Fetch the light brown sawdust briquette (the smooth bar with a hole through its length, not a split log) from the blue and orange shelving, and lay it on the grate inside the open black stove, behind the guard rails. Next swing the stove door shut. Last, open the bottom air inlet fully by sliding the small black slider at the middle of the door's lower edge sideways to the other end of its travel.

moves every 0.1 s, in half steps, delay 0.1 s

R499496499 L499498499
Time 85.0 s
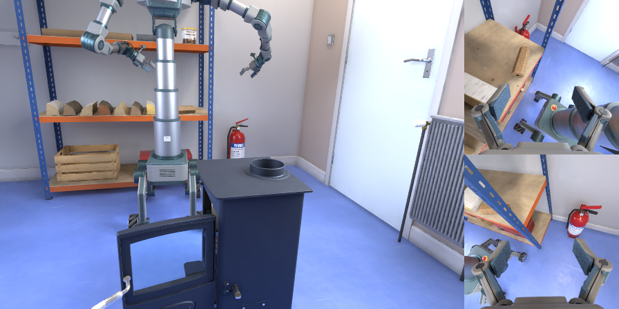C516 R524511799445564554577515561096e537431706 L366506761571558540561479423096e315472660

R499500499 L499502499e492502503
R497512497e496524496 L499514499e475508506
R497526497e494544494 L499528499e465518508
R499538499e493554496 L498540496e463526509
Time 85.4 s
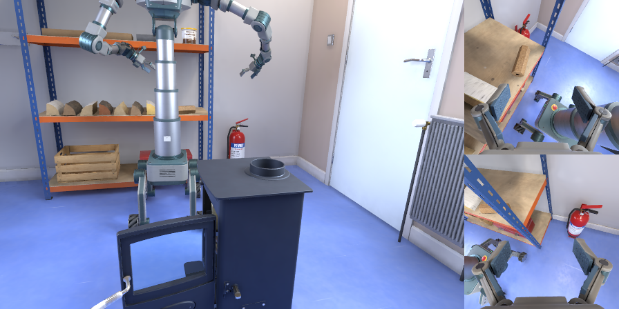C516 R524514799445564554577515561096e536435705 L367510761571558540561479423096e310474661

R499548499e492560500 L497548497e469530509
R499546499e493556499 L499546499e478532509
R499540499e496550499 L499542499e482534508
R499536499e497546497 L499538499e483534506
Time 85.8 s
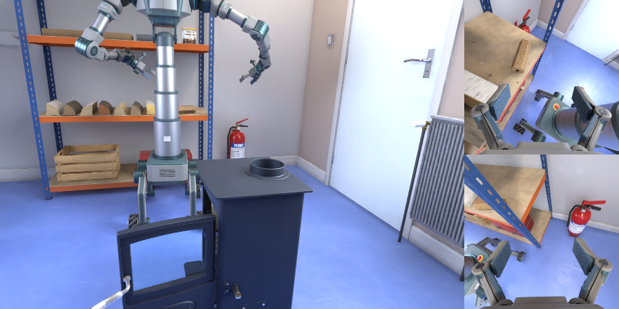C516 R524525799445564554577515562096e535447705 L366520761571558540561479423096e304481663

R500538497e496548499 L500538497e485534507
R499534499e497544497 L499536499e486534506
R497536497e497546497 L499538499e486534506
R497536497e497546497 L498536496e485534507
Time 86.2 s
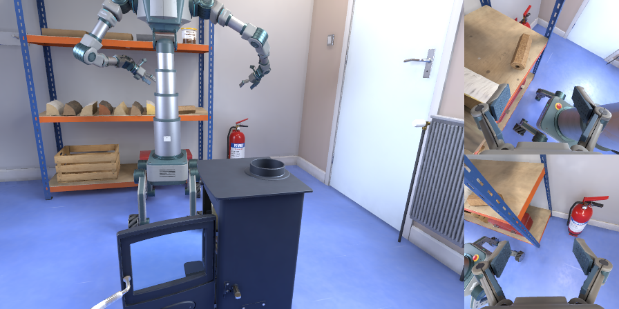C516 R524534799445564554577515561096e534457704 L367529761571558540561479423096e301488664

R499532499e497544497 L499532499e482534508
R499522499e501536496 L499524499e480530509
R499508499e498522496 Le483514509
L499500499
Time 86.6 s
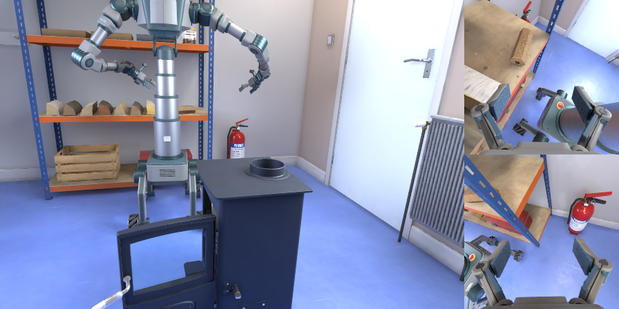C516 R524539799445564554577515561096e534465703 L367534761571558540561479424096e297494666

R499496499
hold
hold
R471506489494510503488
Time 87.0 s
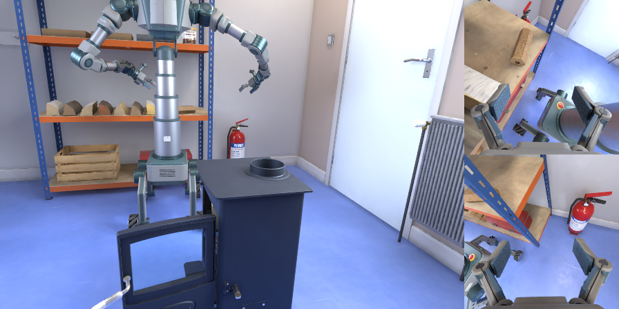C516 R524539799445564554577515561096e534465703 L367534761571558540561479423096e297493666

R441516478487518507500
R420524468483524512500
R410526467482530513500
R406528466482532513500
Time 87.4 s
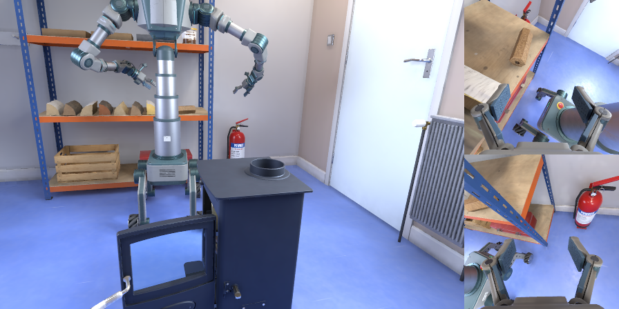C516 R509545793450566555585528544084e535462698 L367534761571558540561479423096e297493666

R404528467483530515500
R404528467482530516500
R402526470483530517500
R403522474485530516500e512484577
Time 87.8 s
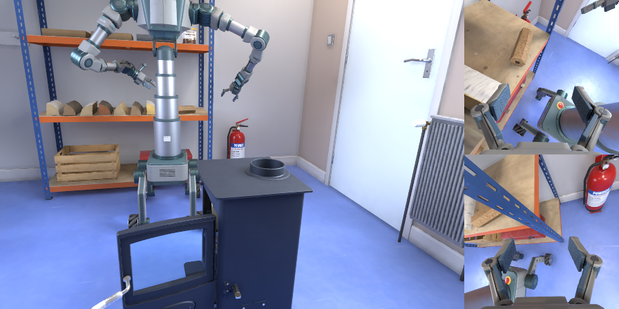C516 R487552786455568558589542519084e538457706 L366534761571558540561479423096e297493666

R407520478485532513500e501506572
R409520485483542512500e486534553
R402518490482550510500e468566528
R401514497482552510500
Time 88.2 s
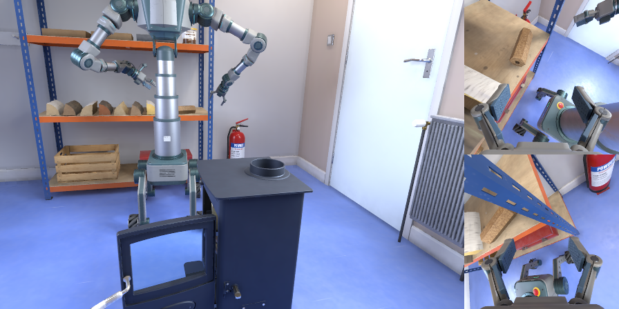C516 R470556783465571561586551490084e537460716 L367534761571558540561479423096e297494666

R398512503485552510500
R397506513489552509500
R399502523490552507500
R402498531494546503500
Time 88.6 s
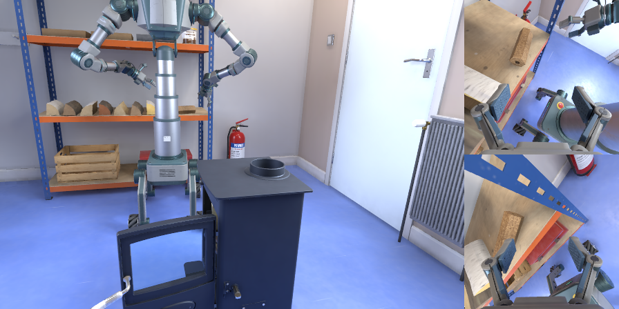C516 R447559785485576564570553453084e522482716 L366534761571558540561479423096e297493666

R406494538498538496500
R408490542498536493500 L499498499
R411486545500534494500
R425486539503530494500
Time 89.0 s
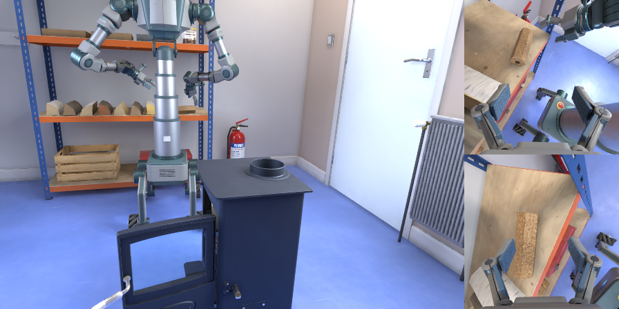C516 R424557795508577563553551432084e488506719 L366534761571558540561479424096e297493666

R441488530503524494500
R467492518
R490496505500504500500
hold
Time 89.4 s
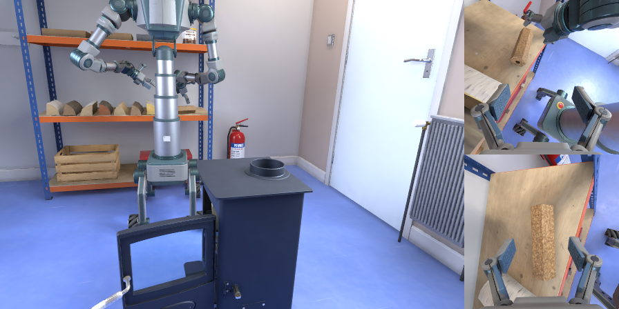C516 R416556799517576562546550427084e474509723 L366535761571558540561479423096e297493666

hold
R503498500
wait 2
R504496498
hold
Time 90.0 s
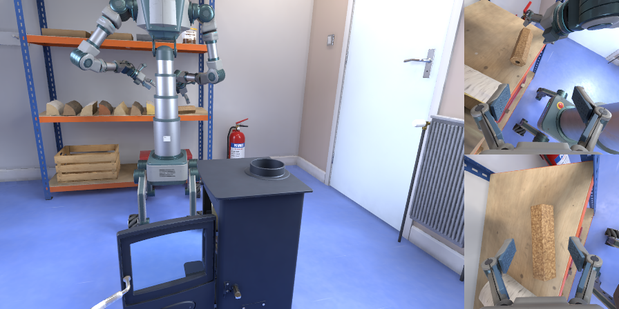C516 R416556799517576562546550426084e474509723 L366535761571558540561479423096e297493666

hold
hold
R493520507
R483542517
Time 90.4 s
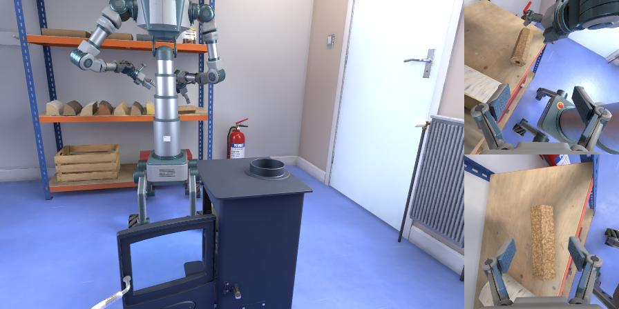C516 R416558800517576562546550426084e473509723 L366534761571558540561479423096e297493666

R479554522
R479556525
R482552525
R486544523
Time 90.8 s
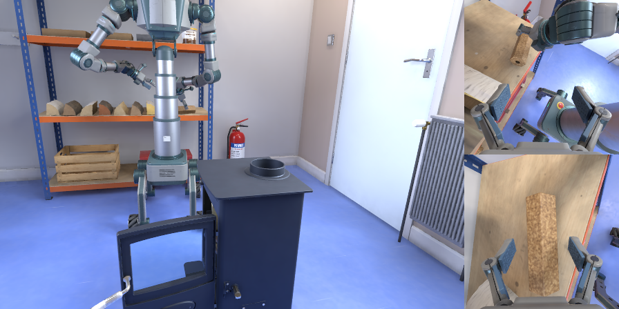C516 R411571805517576562546550426084e465510728 L366535761571558540561479423096e297493666

R491532516
R495518509
R499506501
hold
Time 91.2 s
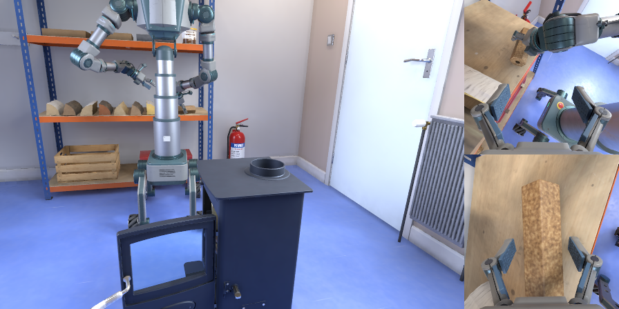C516 R409576808517576562546550426084e462510730 L366535761571558540561479423096e297493666

hold
R501498499500500500460
R501498499500500500460
R501498499500500500460
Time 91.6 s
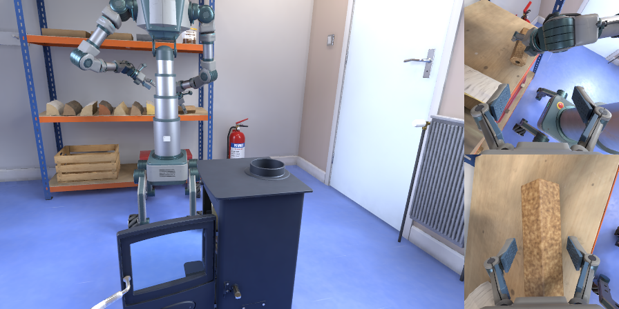C516 R409576808517576562546550426066e462510730 L366535761571558540561479423096e297493666

R501498499500500500460
R503496500500500500490
R503496500500500500490
R501496499500500500490
hold
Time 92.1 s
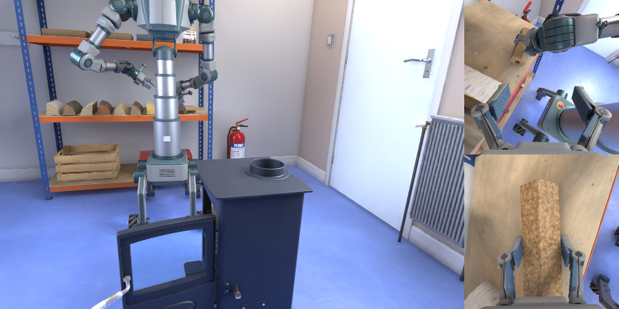C516 R409576808517576562546550426057e462510730 L366535761571558540561479423096e297493666

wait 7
R504472490
R507450481
R513434474503504500500
R522426463503506500500
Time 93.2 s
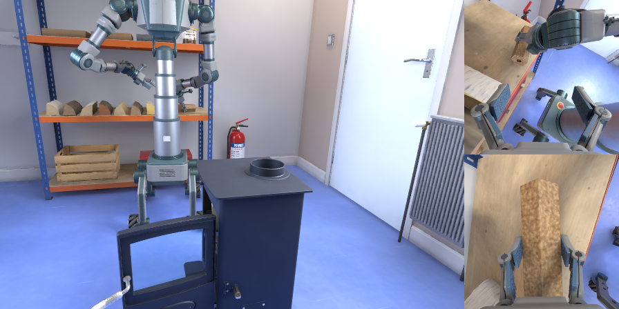C516 R410570805517577562546549426057e466510727 L366535761571558540561479423096e297493666

R531426447503512500500
R542430435506518500500
R548434427507520501500
R552436425504520501500
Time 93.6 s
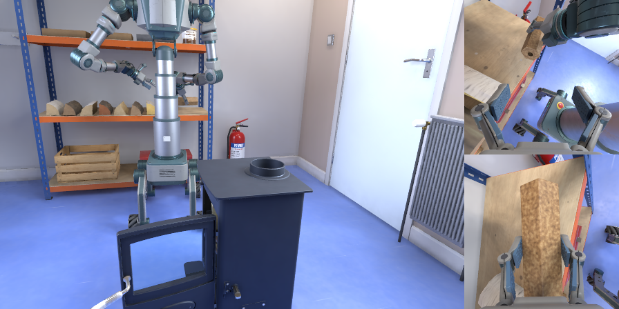C516 R417555793522576562538551423057e474510716 L366535761571558540561479423096e297493666

R560440430504520501500 L501498499500500500500
R572446441506520500500
R588454462506518500500
R600462482503516500500e574472477
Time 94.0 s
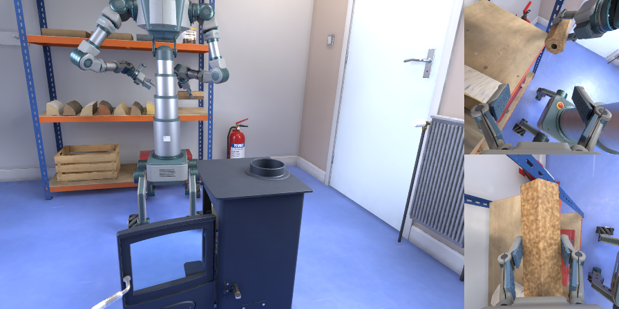C516 R431543779530574560527554420057e485507705 L366535761571558540561479423096e297493666

R606472499503512500500e580466488
R606480510503510500500e578464491
R591484512503510500500e564466494
R568486509503508500500 L501496499
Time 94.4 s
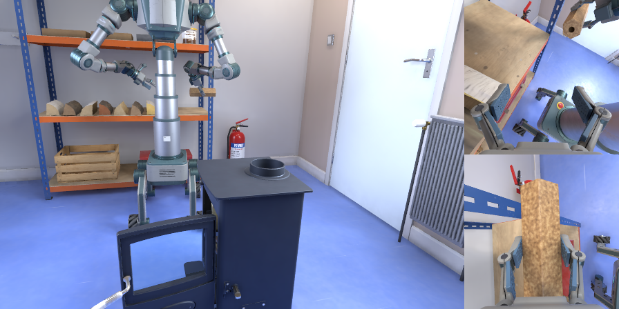C516 R451539780533574558520555419057e498501703 L366535761571558540561479423096e297493666

R535488503
R511492500
hold
R499494499501500499500
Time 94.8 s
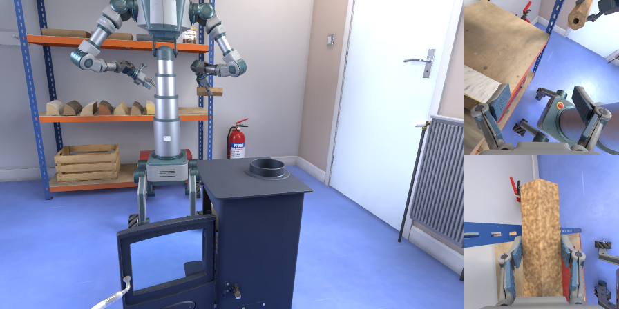C516 R460538781535574558517556419057e505497703 L366535761571558540561479423096e297493666

hold
B498500497
B494500491
B489499484
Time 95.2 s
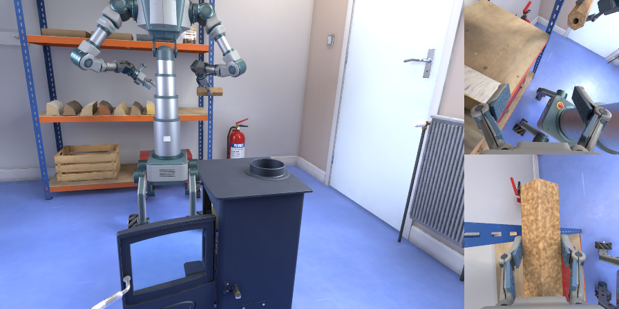C516 R461538780536573558517556419057e505497700 L367535761571558540560479423096e297493666

B485499477
B481500470
B476500464
B472499458
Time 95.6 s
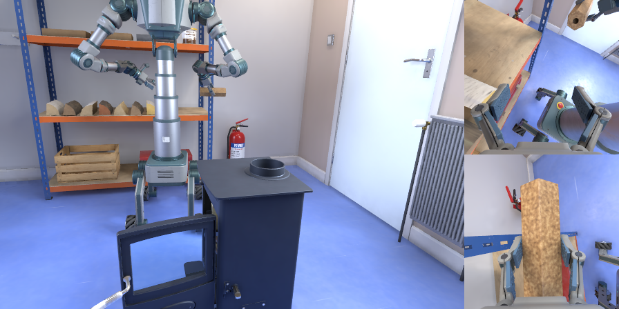C516 R469538768540573555510556418057e507497683 L373535756574558534554479419096e296493667

B469500453
B465500447
B462500442
B459500437
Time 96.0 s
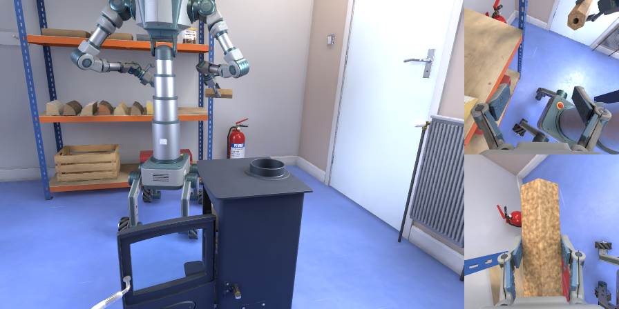C516 R481538743548573548498556417057e506497652 L385535746578558523541479411096e295493669

B456501433
B453501428
B451501425
B449501423
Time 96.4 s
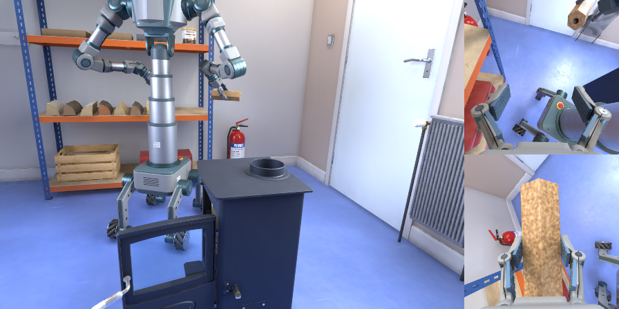C516 R492538706557573537481556419057e496497610 L398535728581558506522479405096e294493673

B447501421
B446501418
B446501417
B445502415
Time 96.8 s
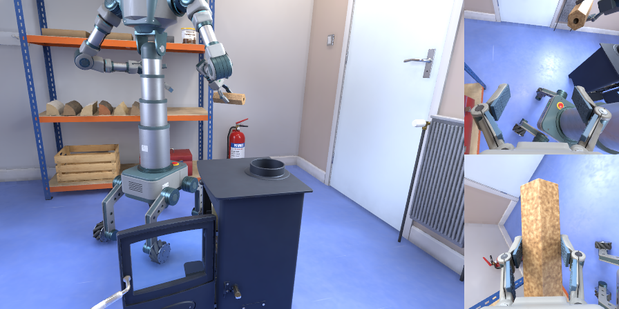C516 R494538661564573522462556426057e474497567 L408534705580558486498479402096e294493677

B444502415
B445502416
B445501417
B447501419
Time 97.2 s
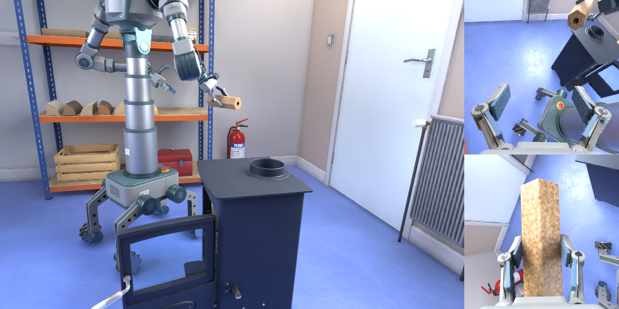C516 R483538614568573505444556439057e441497528 L412534679574558466473479406096e294493681

B448501421
B449501423
R496494502 B451501426
B453501429
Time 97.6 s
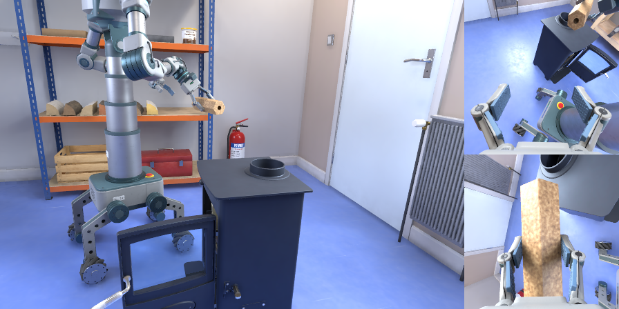C516 R467538579567573491433556452057e413497507 L411535657565558451454479414096e296493683

B456501433
B459500437
B462500442
B465500447
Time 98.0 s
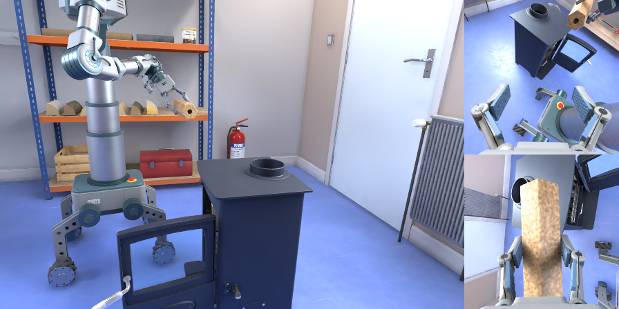C516 R441538546564573476423556468057e367497487 L404534635552558438436479426096e298493686

B469500453
B473500459
B477500465
B481500471
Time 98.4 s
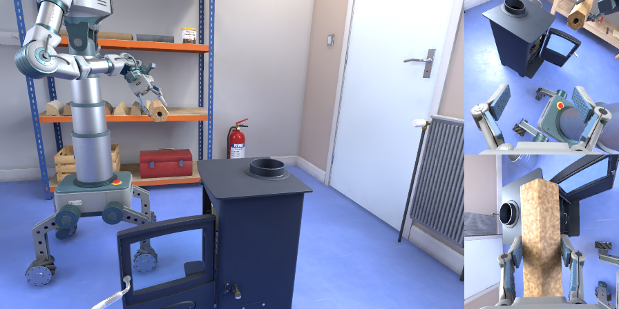C516 R421538529560573467420556479057e343497481 L397534622543558431426479436096e299493688

B486499478
B490499484
B494500491
hold
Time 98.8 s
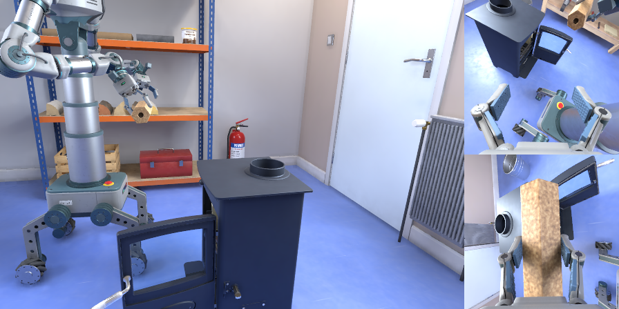C516 R412538523557573463419556484057e333497479 L394534617539558428422479441096e300493688

hold
hold
hold
hold
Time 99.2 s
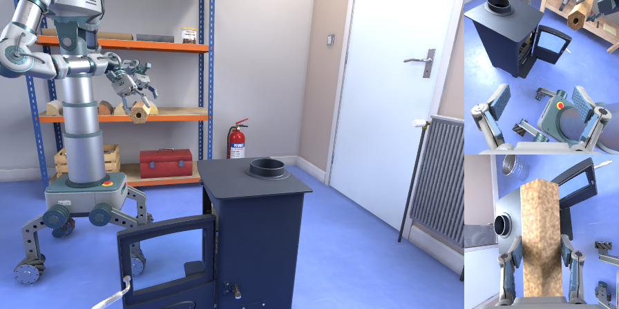C516 R412538523557573463418556484057e333497480 L394535617539558428422479441096e300493688

hold
R497498500 L497500500
R497502500e499508501 L497506500e503506503
R497510500e499518501 L497512500e503514506
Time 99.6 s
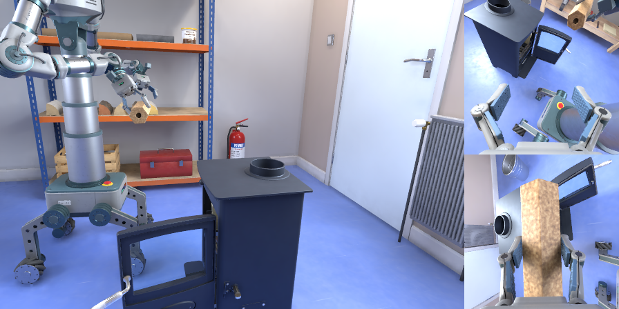C516 R412538523557573463419556484057e332498480 L394535617539558428422479441096e300494689

R497516503e499524501 L499518501e503520506
R499522501e497528503 L500524500e504526504
R497528500e497534503 L499532499e504532504
R497534500e499540501 L497538500e502536504
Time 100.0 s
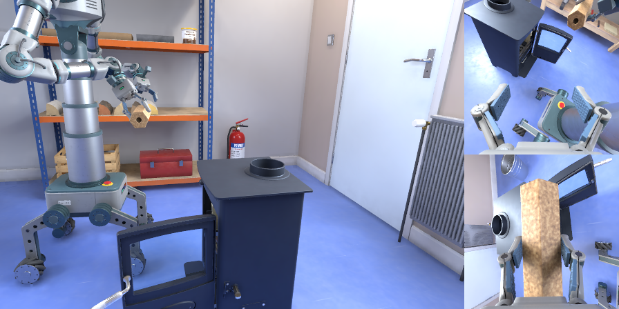C516 R412544523557573463418556484057e332504480 L394540617539558428422479441096e301499690

R496540502e499542501 L497542500e502538504
R497546500e497542503 L497548500e503540503
R497546500500500500500e497542503 L499548501e503540503
R497540500e497542503 L499542501e503540503
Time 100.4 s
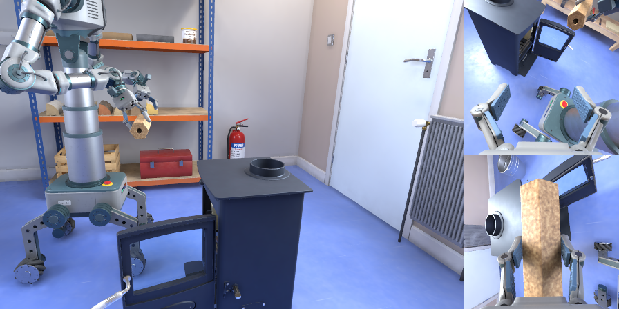C516 R412554523557573463418556484057e331513480 L394551617539558428422479441096e301508690

R497538500e499542501 L497542500e501540501
R497538500e499542501 L497540500e501540501
R499536501e499542501 L499538501500500500500e501540501
R497536500e499542501 L499538501e503540503
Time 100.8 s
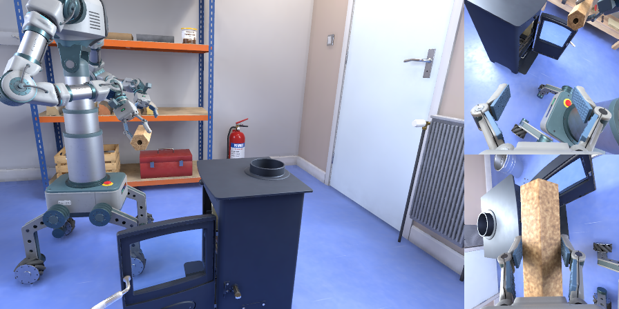C516 R412563523557574463418555484057e331520481 L393560617539558428422479441096e301515691

R497538500e500542500 L497540500e503540503
R497540500e500542500 L497542500499500501500e501540501
R497540500e500542503 L497542500e503540500
R497536500500500500500e499540501 L499540499e501540501
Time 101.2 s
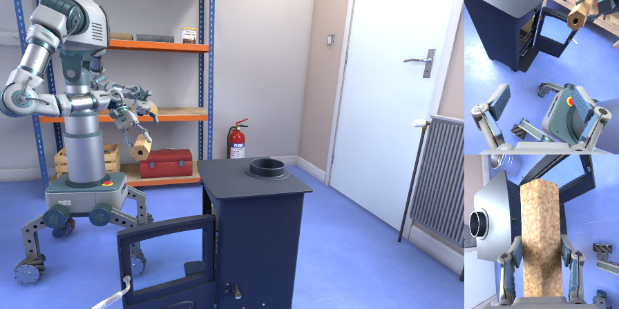C516 R411574523557574463418555484057e331531481 L393570617538558428422478441096e302526691

R497536500e500540503 L499540499e501540501
R499536501e500540503 L497540500e501538501
R499534501e500540503 L499538501e501538501
R496538502e499540501 L499540501e501538501
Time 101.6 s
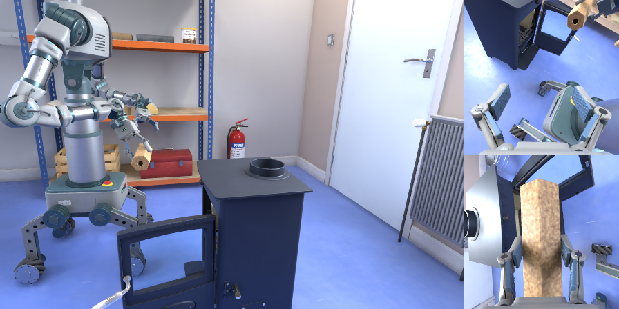C516 R412583523557574463418555485057e331540481 L393580617538558428422478441096e302534692

R496540502e499540501 L497540500e501540501
R497538500e499540501 L499540499e501540501
R497536500e499540501 L499540499e504540501
R497540500499500501500e500540503 L497542500e501540501
